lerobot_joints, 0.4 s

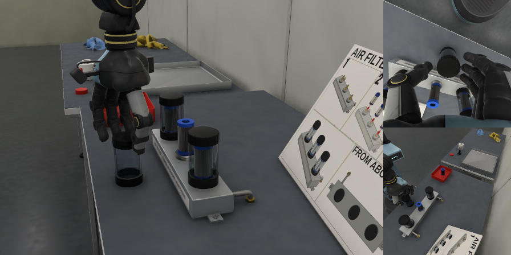R joints 44 32 49 124 -38 40 -91, 580 -31 106, 0 1 -100, -53 85 1, 70, tips 0 -47 176, 30 45 178, 0 45 178, -30 45 178. Torso joints 513. Camera 655 -829 425, 6 93 -36, 100 -7 0
{"j1.pos": 44.4, "j2.pos": 31.9, "j3.pos": 49.3, "j4.pos": 124.2, "j5.pos": -37.7, "j6.pos": 40.0, "j7.pos": -90.9, "grip.pos": 46, "thumb_x.pos": 0.0, "thumb_y.pos": -47.5, "thumb_z.pos": 175.8, "index_x.pos": 30.3, "index_y.pos": 45.5, "index_z.pos": 177.9, "middle_x.pos": 0.0, "middle_y.pos": 45.5, "middle_z.pos": 178.4, "ring_x.pos": -30.3, "ring_y.pos": 45.3, "ring_z.pos": 177.9, "t1.pos": 513.2}

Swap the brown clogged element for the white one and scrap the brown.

{"j1.pos": 44.3, "j2.pos": 31.8, "j3.pos": 49.2, "j4.pos": 124.3, "j5.pos": -37.8, "j6.pos": 39.8, "j7.pos": -90.8, "grip.pos": 43, "thumb_x.pos": 0.0, "thumb_y.pos": -43.5, "thumb_z.pos": 175.8, "index_x.pos": 30.3, "index_y.pos": 42.5, "index_z.pos": 177.9, "middle_x.pos": 0.0, "middle_y.pos": 41.5, "middle_z.pos": 178.4, "ring_x.pos": -30.3, "ring_y.pos": 42.3, "ring_z.pos": 177.9, "t1.pos": 513.2}
